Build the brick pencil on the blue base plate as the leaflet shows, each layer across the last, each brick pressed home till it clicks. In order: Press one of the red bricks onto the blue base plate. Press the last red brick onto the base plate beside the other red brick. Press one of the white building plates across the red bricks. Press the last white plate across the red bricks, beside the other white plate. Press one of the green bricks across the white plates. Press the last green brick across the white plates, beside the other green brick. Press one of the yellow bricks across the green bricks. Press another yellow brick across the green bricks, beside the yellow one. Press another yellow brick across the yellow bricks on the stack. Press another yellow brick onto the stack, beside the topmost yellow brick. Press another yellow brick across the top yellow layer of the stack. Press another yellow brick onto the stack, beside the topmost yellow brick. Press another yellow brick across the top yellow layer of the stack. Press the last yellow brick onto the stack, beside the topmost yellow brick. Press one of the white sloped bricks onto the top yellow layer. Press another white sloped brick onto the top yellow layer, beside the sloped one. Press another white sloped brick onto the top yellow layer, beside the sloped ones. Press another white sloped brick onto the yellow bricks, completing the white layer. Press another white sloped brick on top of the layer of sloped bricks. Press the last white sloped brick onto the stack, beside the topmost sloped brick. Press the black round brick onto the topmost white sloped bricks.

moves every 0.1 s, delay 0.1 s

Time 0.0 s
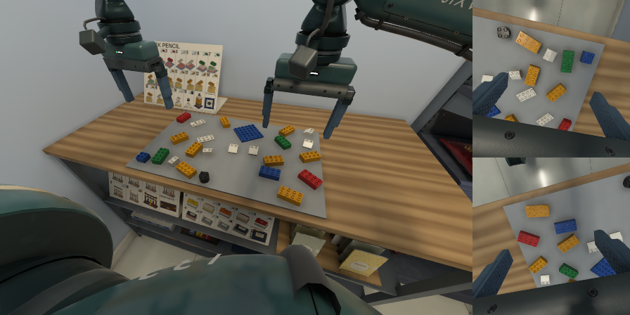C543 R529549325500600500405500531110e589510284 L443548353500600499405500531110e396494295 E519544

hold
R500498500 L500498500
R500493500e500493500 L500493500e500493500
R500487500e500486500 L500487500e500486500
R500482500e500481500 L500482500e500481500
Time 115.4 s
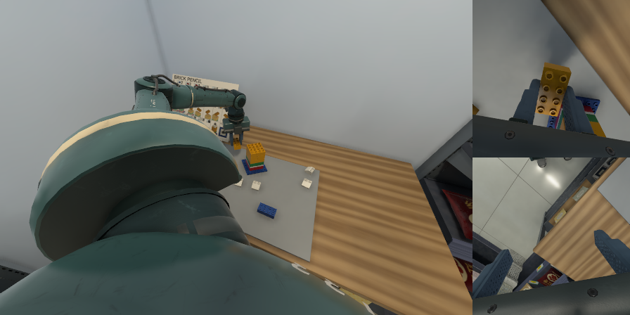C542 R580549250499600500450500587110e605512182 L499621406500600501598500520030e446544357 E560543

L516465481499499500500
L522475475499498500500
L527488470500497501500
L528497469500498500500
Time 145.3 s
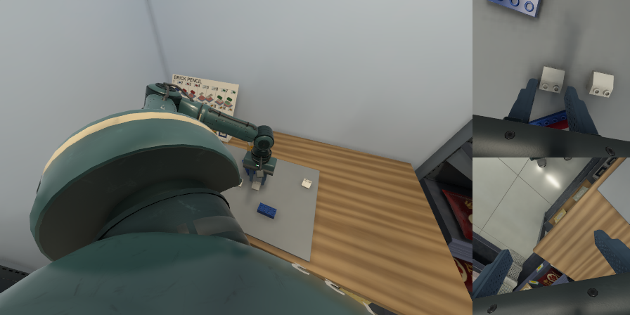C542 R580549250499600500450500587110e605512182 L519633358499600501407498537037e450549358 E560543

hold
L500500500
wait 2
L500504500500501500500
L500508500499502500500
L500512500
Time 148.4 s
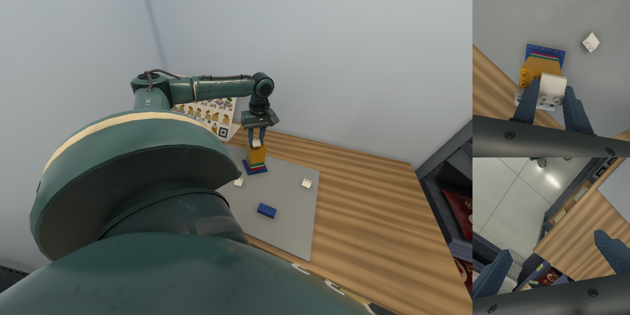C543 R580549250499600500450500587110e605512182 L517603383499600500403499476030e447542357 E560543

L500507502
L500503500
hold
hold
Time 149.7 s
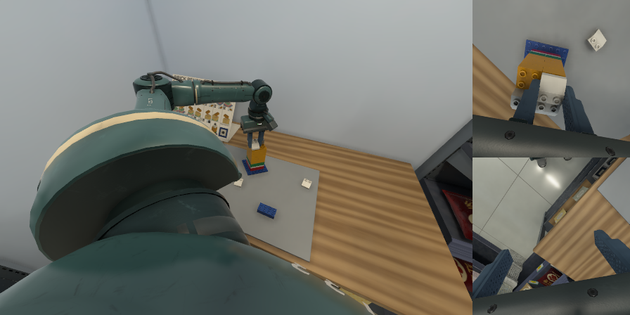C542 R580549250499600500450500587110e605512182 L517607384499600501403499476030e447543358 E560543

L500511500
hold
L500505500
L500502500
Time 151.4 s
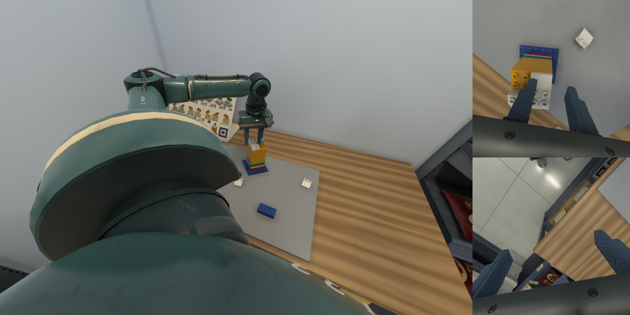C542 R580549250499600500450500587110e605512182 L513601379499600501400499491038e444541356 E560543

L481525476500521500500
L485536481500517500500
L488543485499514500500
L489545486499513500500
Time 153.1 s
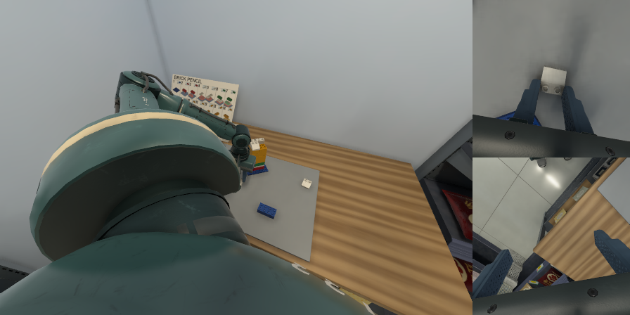C543 R580549250499600500450500587110e605512182 L502636364499600500407499536030e439541354 E560543

hold
hold
L500500500500500500470
hold
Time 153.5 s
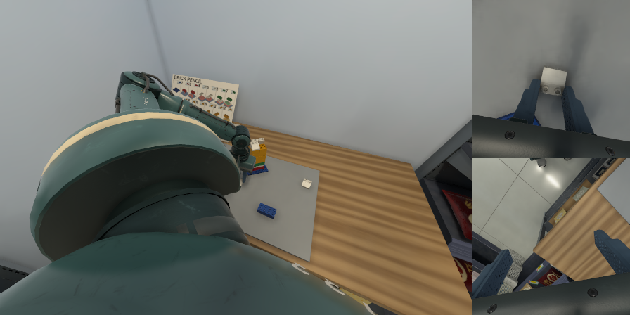C542 R580549250499600500450500587110e605512182 L502636364499600500407499536030e439541354 E560543

hold
hold
L500499500
L500489500
L501478501500499500500
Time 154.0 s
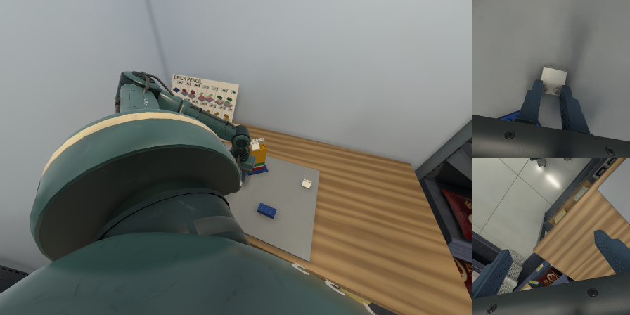C542 R580549250499600500450500587110e605512182 L502636364499600500407499537024e439541354 E560543

L504468504500496500500
L508462507500494500500
L511458510500492500500
L513456511500491500500
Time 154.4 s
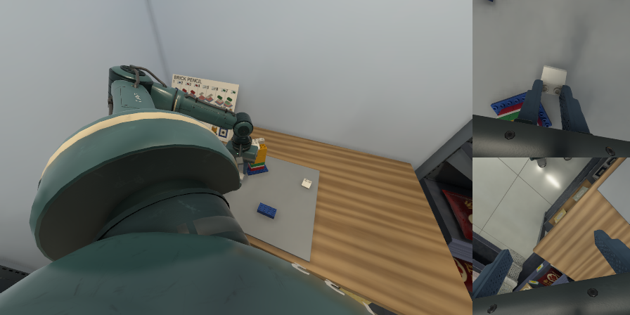C542 R580549250499600500450500587110e605512182 L504623366499600501405499532024e436537353 E560543

L512456511500490500500
L514457512500490500500
L519463518500486500500
L526472524500481500500
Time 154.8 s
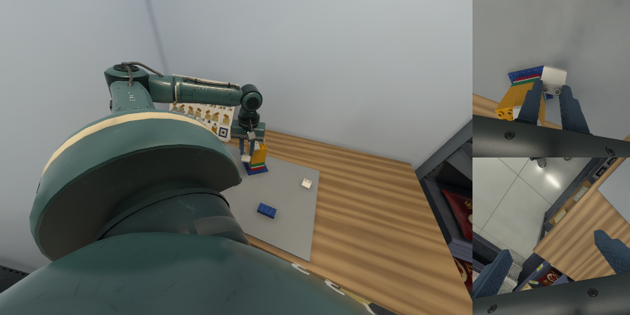C542 R580549250499600500450500587110e605512182 L509603371499600501401499517024e437537353 E560543

L532485528500478500500
L533497529500477500500
L524509523500482500500
L513516515501489500500
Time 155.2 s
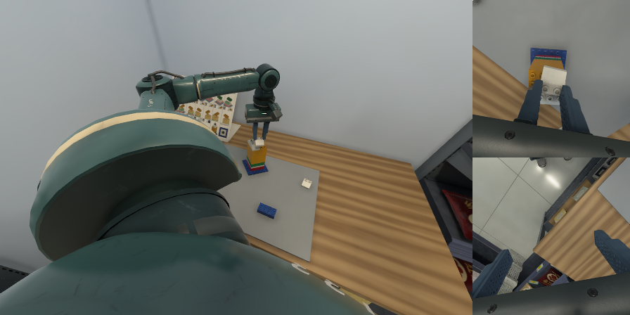C543 R580549250499600500450500587110e605512182 L522595382499600500401499485024e451545359 E560543

L504515507501495500500
L500510503
L499506501
hold
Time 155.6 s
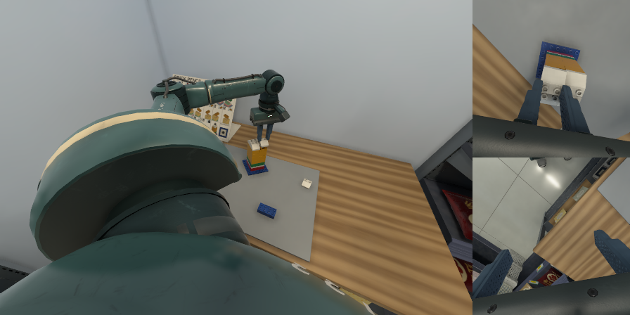C542 R580549250499600500450500587110e605512182 L526601386499600500403499475024e456548360 E560543

hold
hold
L499501501500499500500
L498502502499498500500
L499503502499498500500
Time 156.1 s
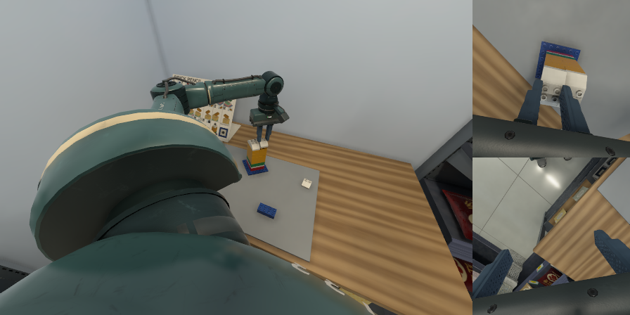C542 R580549250499600500450500587110e605512182 L525602387499600500403499474024e455548360 E560543

L500503500
L500503499
L500503500
L500503500
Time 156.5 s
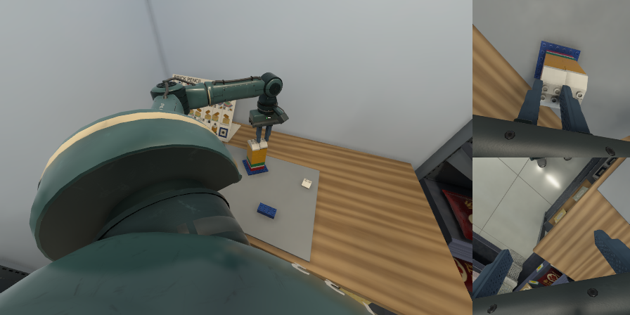C542 R580549250499600500450500587110e605512182 L525603387499600499404498472024e455548360 E560543

hold
hold
L500501501500500500500
hold
hold
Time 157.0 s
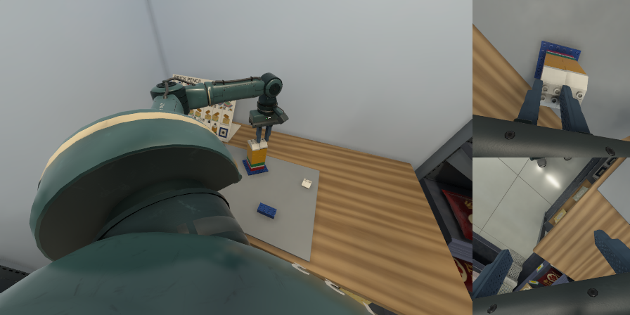C542 R580549250499600500450500587110e605512182 L525603387499600499404499472024e455548360 E560543

hold
L500500500500500500510
L500500500500500500505
hold
L500498499
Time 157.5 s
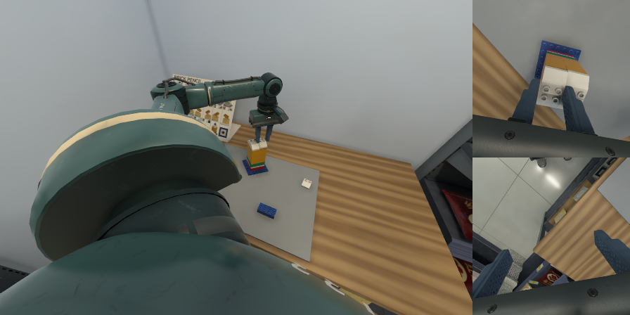C542 R580549250499600500450500587110e605512182 L525603387499600499404499472033e455548360 E560543

L500494500
L500495500
L500498500
hold
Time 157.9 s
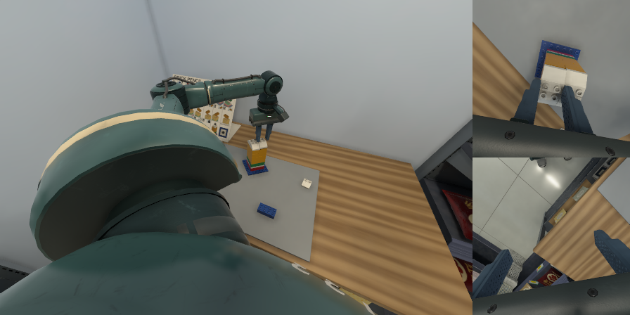C542 R580549250499600500450500587110e605512182 L525601387499600499404499472029e455548360 E560543

hold
L500500500500500500483
hold
hold
hold
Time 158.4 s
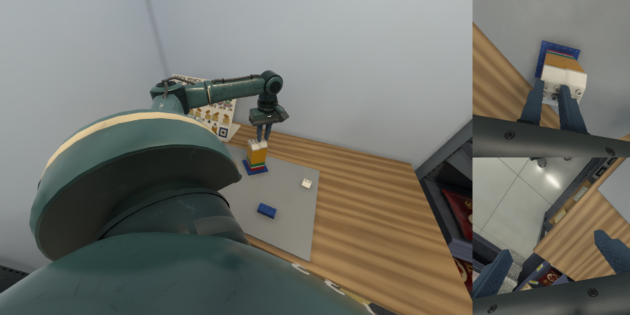C542 R580549250499600500450500587110e605512182 L525601387499600499404499472016e455548360 E560543

hold
L500502500500501500500
L500505500
L500508500
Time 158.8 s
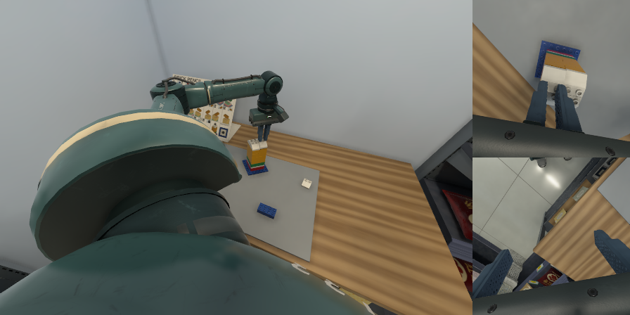C542 R580549250499600500450500587110e605512182 L525602387499600499404499473012e455548360 E560543

L500511500
L500512500
L500510500
L500506500
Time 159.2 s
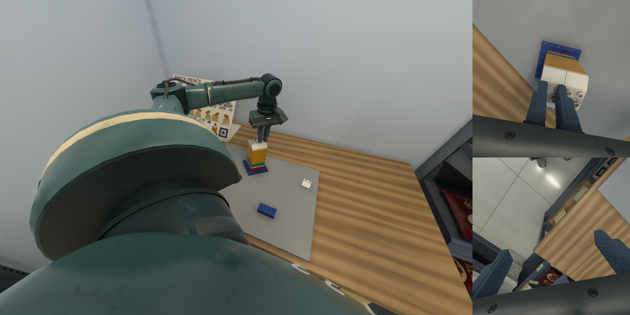C542 R580549250499600500450500587110e605512183 L525603387499600500404499473012e455548360 E560543

L500500500
L500499500
hold
hold
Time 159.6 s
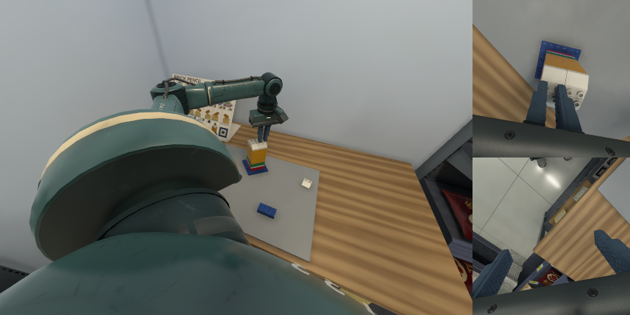C543 R580549250499600500450500587110e605512182 L525603387499600499404499473012e455548360 E560543

hold
L492494497499499500526
L483489493499497500500
L471492487500493500500
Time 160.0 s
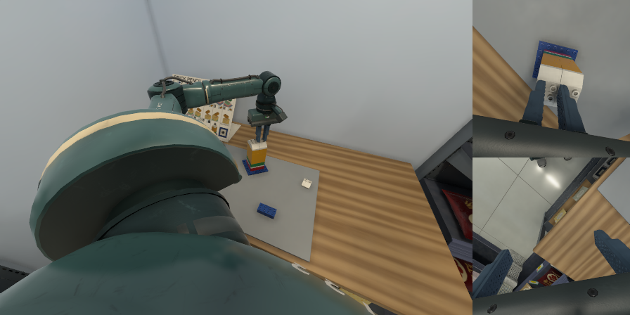C543 R580549250499600500450500587110e605512182 L522601386499600499404498472022e454547359 E560543

L462499482500491500500
L457503481500490500500
L455507480500490500500
L456514480500490500500
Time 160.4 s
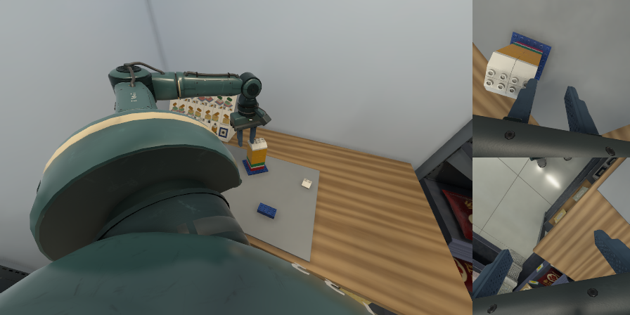C542 R580549250499600500450500587110e605512182 L506601378499600499409499459038e438537354 E560543

L457520481500490500500
L458522482499490500500e478477478
L458523482499490500500e480480478
L458523482500491500500
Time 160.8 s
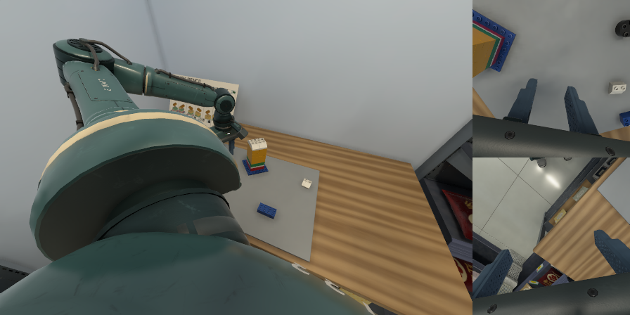C542 R580549250499600500450500587110e605512182 L486610370499600499416499445038e425524343 E560543

L458523481500491501500
L459522481500490501500
L458523482500490500500
L457523482500490500500
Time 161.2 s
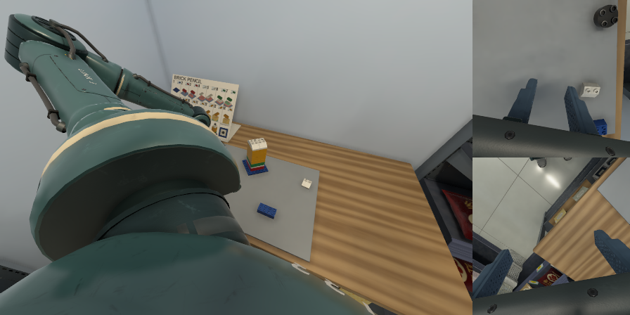C542 R580549250499600500450500587110e605512182 L467620361499600499425498433038e420515335 E560543

L459522482500491500500e494493489
L467520485500493500500e495498493
L474517489500494500500
L485513494
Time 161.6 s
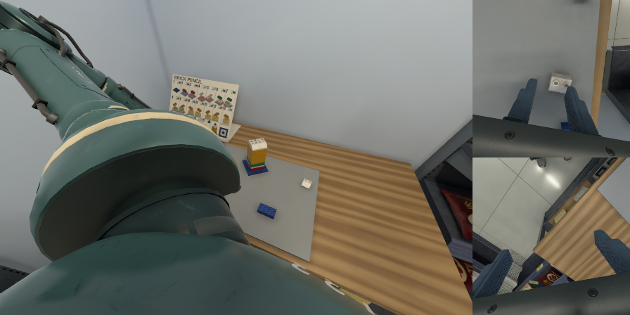C542 R580549250499600500450500587110e605512182 L451630354499600499434499424038e417512330 E560543

L494509498500499501500
L499505499
hold
L500500500
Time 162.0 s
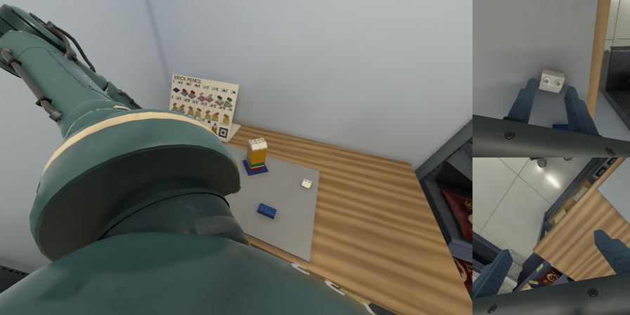C543 R580549250499600500450500587110e605512182 L448633353499600499436498423038e418513331 E560543

hold
hold
L500504501
L500508500
L500512500
